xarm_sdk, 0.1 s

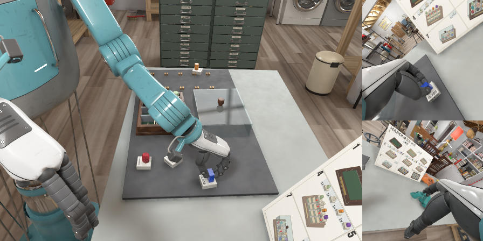R 484 -190 295, 0 0 -100, 100 0 0, 96, tips 15 -12 123, 21 106 124, 4 106 125. L 554 160 49, 1 0 -100, -76 -65 -1, 8, tips 15 -35 124, 21 -58 125, 4 -58 125. Base. Camera 721 -289 584, -40 68 -62, 85 52 2
right.set_servo_cartesian([484.1, -189.9, 294.5, -180.0, 0.0, 90.0])
right.set_gripper_position(850)
right.move_thumb(15.0, -12.0, 123.1)
right.move_index(21.2, 105.6, 124.3)
right.move_middle(4.0, 106.3, 125.3)
left.set_servo_cartesian([554.4, 159.9, 49.1, -179.6, -0.1, -49.4])
left.set_gripper_position(75)
left.move_thumb(15.5, -34.7, 123.9)
left.move_index(20.8, -58.5, 124.7)
left.move_middle(3.9, -57.8, 125.3)
base.move(0.0, 0.0, 0.0)

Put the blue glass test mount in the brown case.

left.set_servo_cartesian([554.4, 159.9, 62.2, -179.6, -0.2, -49.4])
left.set_gripper_position(0)
left.move_thumb(16.3, -43.2, 121.0)
left.move_index(20.2, -52.9, 122.9)
left.move_middle(4.2, -54.8, 123.3)
base.move(0.0, -0.1, 0.0)
